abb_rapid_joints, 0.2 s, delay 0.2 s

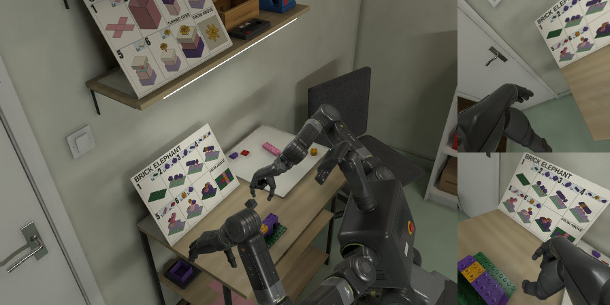R joints 142 32 -87 117 83 -78 94, 517 -6 888, 0 30 -96, 100 2 0, 28, tips 15 17 124, 15 77 126, 6 43 74, -10 40 65, -22 39 59. L joints 147 69 -69 93 90 -108 24, 500 411 1015, 0 0 -100, -100 0 0, 96, tips 15 12 123, 21 -106 124, 4 -106 125, -13 -107 122, -28 -104 102. Torso joints 54. Base. Camera 78 1090 2001, 36 -71 -61, -91 -41 -7
T_ROB_R: MoveAbsJ [142.1,32.0,-86.6,116.5,83.2,-77.8,93.9], vmax, fine, tool0;
T_ROB_R: g_MoveTo 28.1;
T_ROB_R: Set_thumb [15.1,17.0,124.3];
T_ROB_R: Set_index [15.1,76.8,125.8];
T_ROB_R: Set_middle [6.2,43.4,73.9];
T_ROB_R: Set_ring [-10.0,40.5,65.1];
T_ROB_R: Set_little [-21.7,39.5,59.0];
T_ROB_L: MoveAbsJ [147.4,69.1,-69.3,93.1,89.7,-107.7,23.7], vmax, fine, tool0;
T_ROB_L: g_MoveTo 96.0;
T_ROB_L: Set_thumb [15.0,12.0,123.1];
T_ROB_L: Set_index [21.1,-105.7,124.2];
T_ROB_L: Set_middle [4.0,-106.2,125.3];
T_ROB_L: Set_ring [-12.6,-106.9,121.5];
T_ROB_L: Set_little [-28.1,-104.4,102.2];
Set_torso [54.1];
Set_base [0.0,0.0,0.0];

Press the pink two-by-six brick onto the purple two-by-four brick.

T_ROB_R: MoveAbsJ [138.1,51.8,-85.3,112.1,93.5,-72.5,51.7], vmax, fine, tool0;
T_ROB_R: g_MoveTo 28.4;
T_ROB_R: Set_thumb [14.9,17.1,124.3];
T_ROB_R: Set_middle [6.5,43.4,73.9];
T_ROB_R: Set_ring [-10.0,40.4,65.8];
T_ROB_R: Set_little [-21.4,39.4,58.8];
T_ROB_L: MoveAbsJ [147.4,69.2,-69.2,93.1,89.7,-107.8,23.6], vmax, fine, tool0;
Set_base [-0.2,0.1,0.0];
